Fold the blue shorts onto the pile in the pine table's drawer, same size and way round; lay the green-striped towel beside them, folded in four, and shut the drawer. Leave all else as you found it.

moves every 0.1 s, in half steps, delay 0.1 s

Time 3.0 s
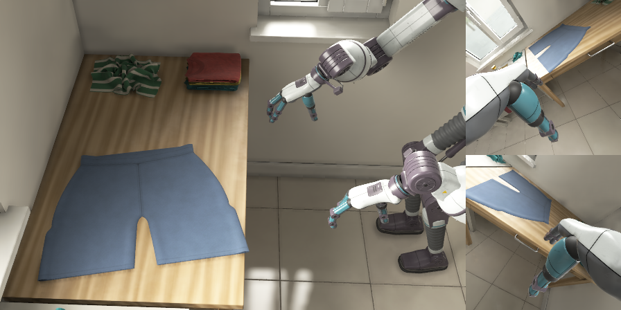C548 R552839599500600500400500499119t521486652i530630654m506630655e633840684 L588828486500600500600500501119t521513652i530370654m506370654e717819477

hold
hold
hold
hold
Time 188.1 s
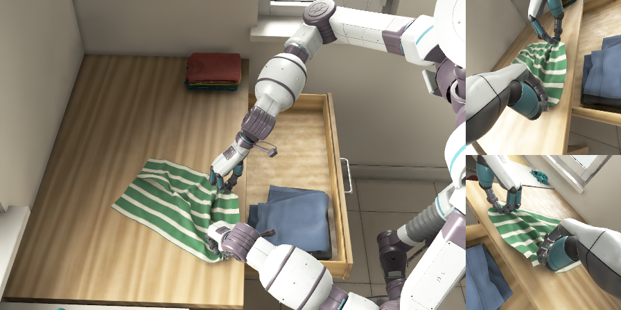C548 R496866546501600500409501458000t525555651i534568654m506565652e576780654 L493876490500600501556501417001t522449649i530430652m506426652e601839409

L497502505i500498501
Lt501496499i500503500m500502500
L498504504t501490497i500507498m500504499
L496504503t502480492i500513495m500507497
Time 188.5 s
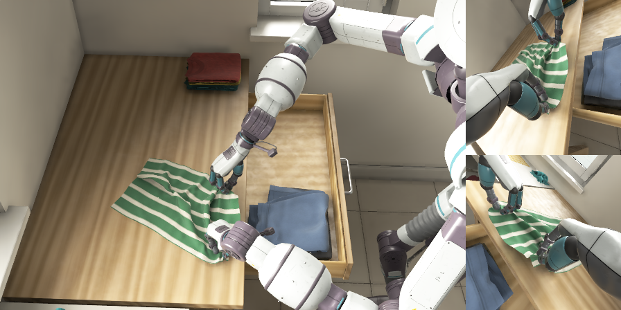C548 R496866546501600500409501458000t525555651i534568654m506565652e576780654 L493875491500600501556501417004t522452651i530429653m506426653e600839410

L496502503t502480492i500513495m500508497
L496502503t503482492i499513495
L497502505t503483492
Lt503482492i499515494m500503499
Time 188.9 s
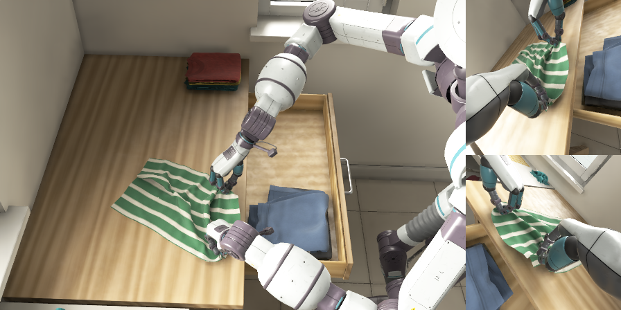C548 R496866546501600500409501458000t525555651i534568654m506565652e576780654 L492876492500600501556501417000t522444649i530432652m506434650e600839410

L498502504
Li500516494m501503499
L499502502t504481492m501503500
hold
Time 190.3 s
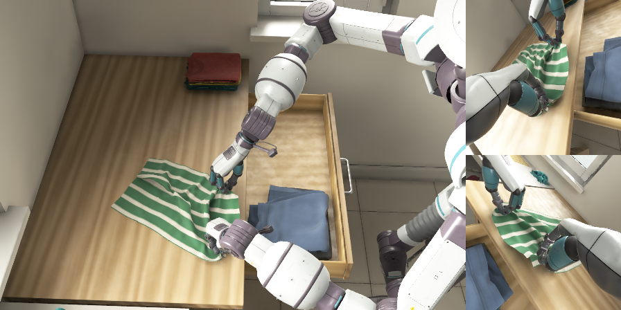C548 R496866546501600500409501458000t525555651i534568654m506565652e576780654 L492875492500600501556501417000t521444650i529432653m506436651e599839411

L499484502m501505498
L500482500
L501482503
L501478503
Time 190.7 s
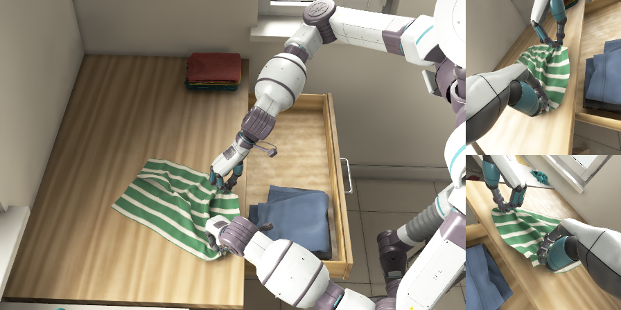C548 R496866546501600500409501458000t525555651i534568654m506565652e576780654 L492872493500600501556501417000t521444650i529432654m506436652e598838411

L500476504
L500472504
L501476503
L500486500
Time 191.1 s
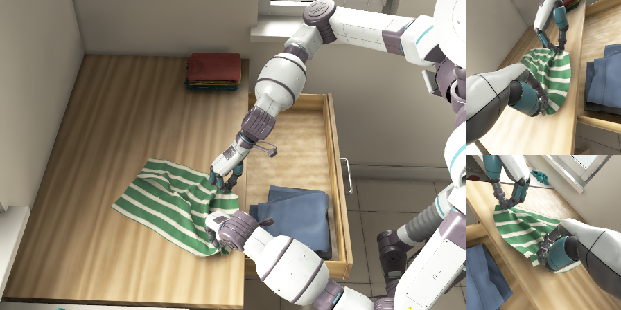C548 R496866546501600500409501458000t525555651i534568654m506565652e576780654 L492867494499600501556501417000t521444650i529432654m506436652e597837410

L500496500
hold
hold
hold
R495488502499500502500 L497488501499498502500
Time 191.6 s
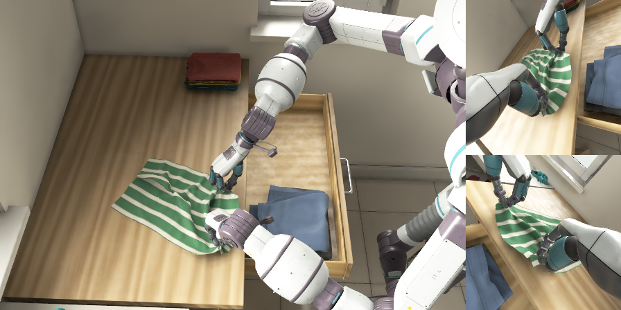C548 R496866546501600500409501458000t525555651i534568654m506565652e576780654 L492866494500600501556501417000t521444650i529432654m506436652e596837410

R492474502 L493476501
R489464503501498503500 L489464503501498503500
R489462503501498503500 L489462503501500503500
R486460504500498504500 L489460503500500504500
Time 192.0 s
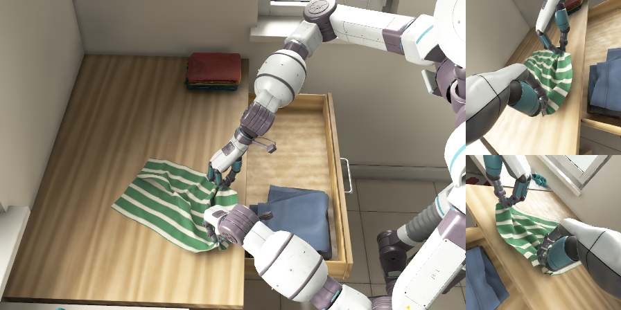C548 R495861546499600501410500457000t525555651i534568654m506565652e576779654 L490861494498600501557502418000t521444650i529432654m506436652e595836410

R485454503500498504500 L487456502
R483450502500498504500e495472504 L486450504500498504500
R482448504500498504500 L484446505e479490509
R479444505502498505500 L482446504500498504500
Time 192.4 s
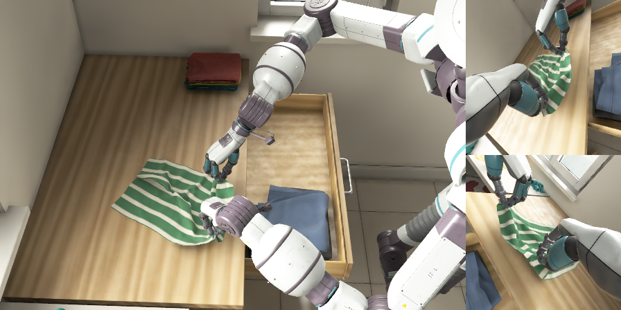C548 R491852547496600500410497456000t525555651i534568654m506565652e575775655 L487851495495600501557504418000t521444650i529432654m506436652e591834410

R479446505503498504500 L481446505500498504500
R477438505500498504500 L478440506502496505500
R476436507500498504500 L477436505502498505500
R476436507501498507500e495468504 L477436505499498506500
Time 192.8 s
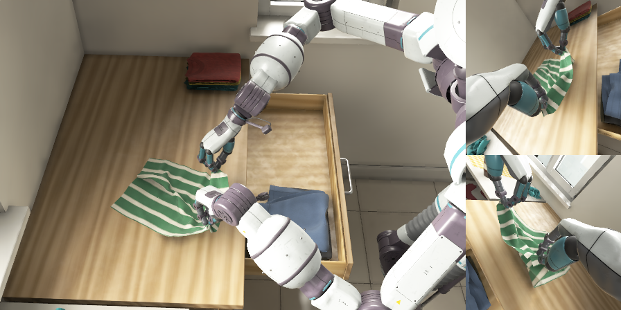C548 R487840548493600501411494454000t525555651i534568654m506565652e575770656 L483840495492600501558506419000t521444650i529432654m506436652e586831412

R472434505501496507500 L477434505499498506500
R472434505502496505500 L477434505502498505500
R472432505500498504500 L475432504502498505500
R470430504499498506500 L474432506501498507500
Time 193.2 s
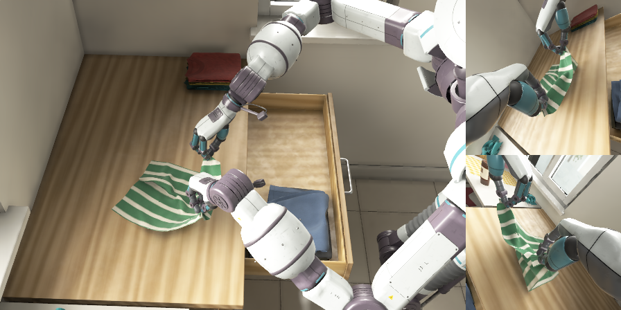C548 R481827549489599501413491452000t525555651i534568654m506565652e574763657 L478826497488599502559508420000t521444650i529432654m506436652e579826413

R469430506501498507500e496468503 L472430505499496506500
R468430508501496507500e494466499 L471430507499496506500
R469430506501496507500e492468498 L471428507501498507500
R467432507501496507500e494472499 L471432507501498507500
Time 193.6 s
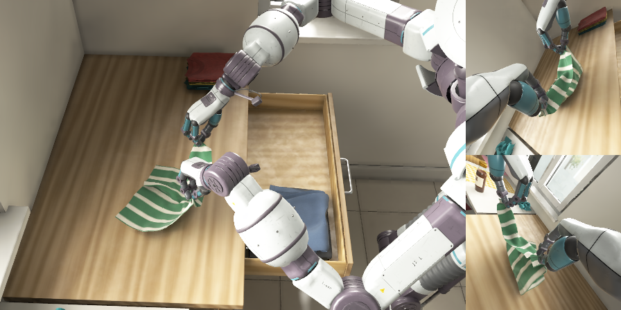C548 R474812550484599501414487450000t525555651i534568654m506565652e573757657 L472812498483599501560511421000t521444650i529432654m506436652e572820416

R467430507501498507500 L469432506502498505500
R467426507501498507500 L468428505501498507500
R468432505502498505500 L469432506501498507500
R467434507502496505500 L469432506501496507500
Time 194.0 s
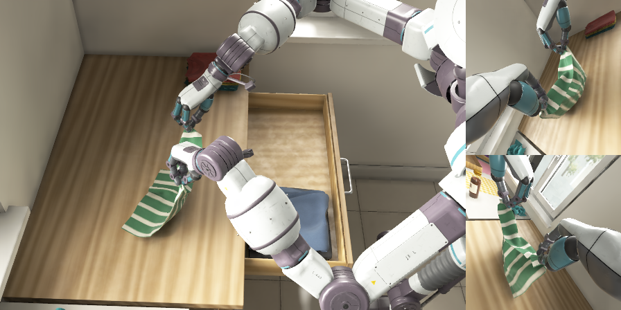C548 R468798551480598501416483449000t524555651i534568654m506565652e571752656 L466798499479598501561514422000t521444650i529432654m506436652e564813419

R467432507501496507500e492472493 L469432506501496507500
R466434508499498506500e492472493 L469434506
R469434506499498506500e492472493 L471436507499498506500
R469440506501498507500 L472440505501498507500
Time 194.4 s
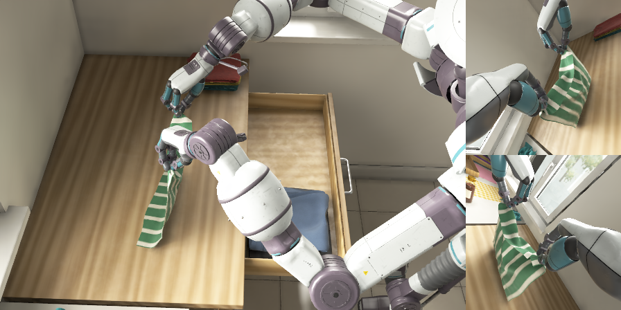C548 R461785553476597501418480447000t524555651i534568654m506565652e569747655 L460785500475597501562516423000t521444650i529432654m506436652e558806422

R469440506501496507500 L472440505501498507500
R469442506501498507500 L470440504502498505500
R469444506500498504500 L472442505502498505500
R471446507500498504500 L475448504500498504500
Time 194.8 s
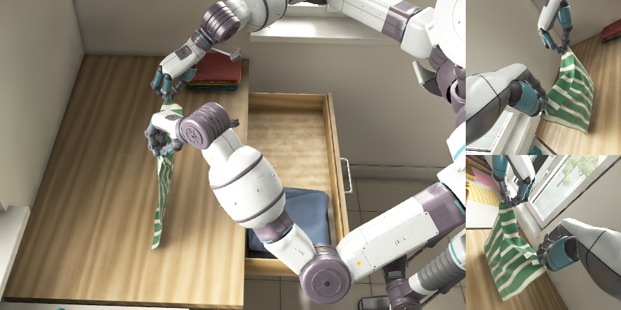C548 R454773554471596501420476445000t524555651i534568654m506565652e567743653 L454773501472596501562519424000t521444650i529432654m506436652e552798425

R472450505500498504500 L475450504499498506500
R475454504502498505500e493478492 L477452505499498506500
R477456505502498505500 L477458504502498505500
R479458505502498505500 L480460503502498505500
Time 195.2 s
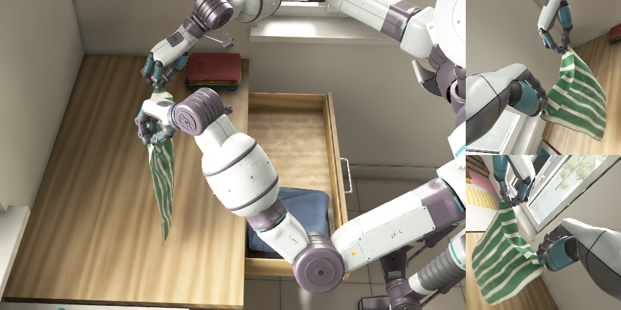C548 R449763555469595500421474444000t524555651i534568654m506565652e565739651 L448763502468595500562521425000t521444650i529432654m506436652e547791428

R480462503500498504500 L482462504
R483466502 L484466505500498504500
R484472505500500504500 L485472503
R490484501 L490484501
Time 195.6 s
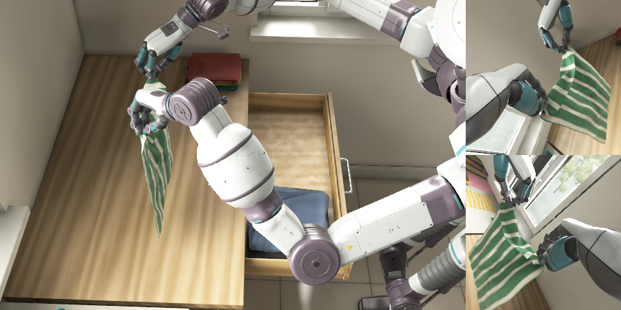C548 R445755555467594500423473443000t524555651i534568654m506565652e563736649 L445755503466594500563523426000t521444650i529432654m506436652e544785430

hold
R500500500
hold
hold
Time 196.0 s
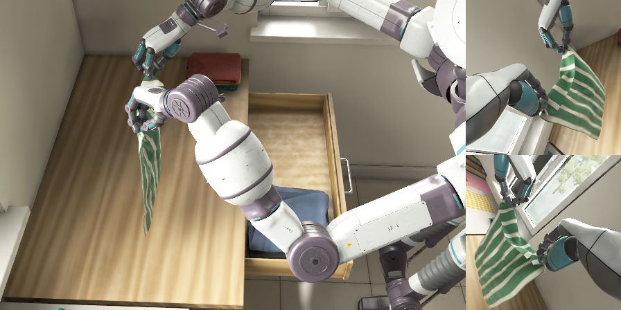C548 R444754556465594500423472443000t524555651i534568654m506565652e563736648 L444754503466594500563523426000t521444650i529432654m506436652e543784431

hold
hold
hold
hold
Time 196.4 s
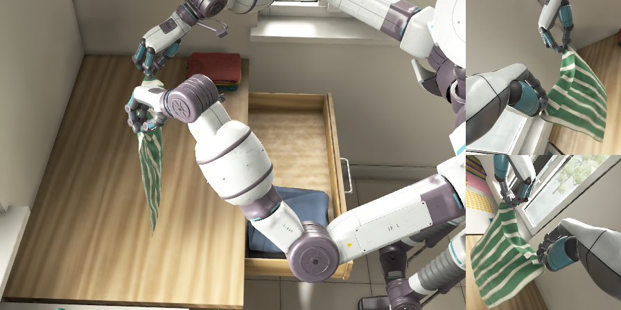C548 R444754556465594500423472443000t524555651i534568654m506565652e563736648 L444754503465594500563523426000t521444650i529432654m506436652e543784431

hold
hold
hold
hold
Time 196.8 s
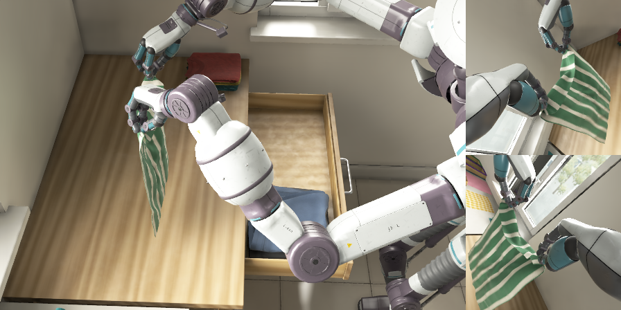C548 R444754556465594500423472443000t524555651i534568654m506565652e563736648 L444754503465594500563523426000t521444650i529432654m506436652e543784431

hold
hold
hold
hold
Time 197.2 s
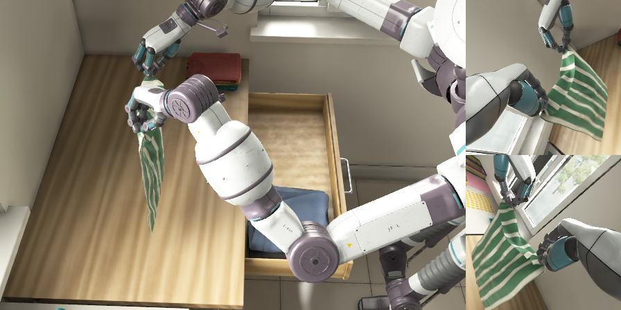C548 R444754556465594500423472443000t524555651i534568654m506565652e563736648 L444754503465594500563523426000t521444650i529432654m506436652e543784431

hold
hold
hold
hold
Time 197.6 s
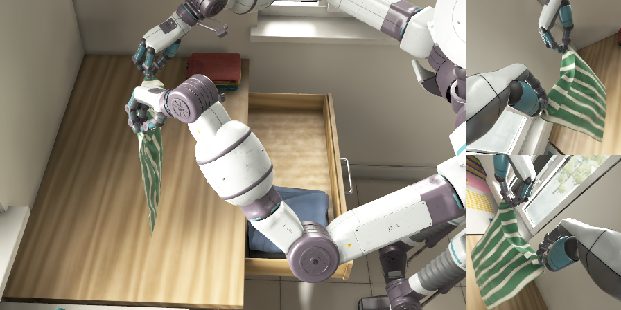C548 R444754556465594500423472443000t524555651i534568654m506565652e563736648 L444754503465594500563523426000t521444650i529432654m506436652e543784431

hold
hold
hold
hold
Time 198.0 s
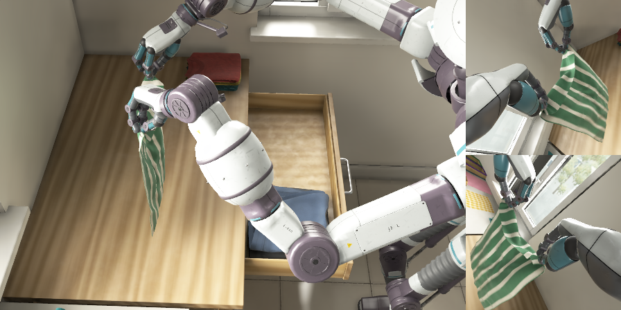C548 R444754556465594500423472443000t524555651i534568654m506565652e563736648 L444754503465594500563523426000t521444650i529432654m506436652e543784431

hold
hold
hold
hold
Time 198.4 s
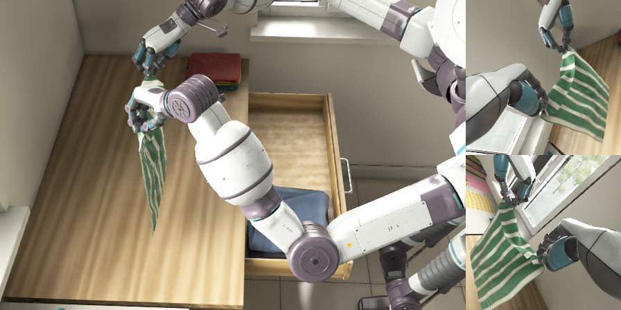C548 R444754556465594500423472443000t524555651i534568654m506565652e563736648 L444754503465594500563523426000t521444650i529432654m506436652e543784431

hold
hold
hold
hold
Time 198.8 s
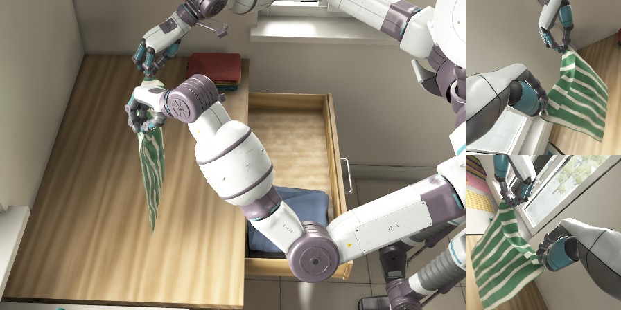C548 R444754556465594500423472443000t524555651i534568654m506565652e563736648 L444754503465594500563523426000t521444650i529432654m506436652e543784431

hold
hold
hold
hold
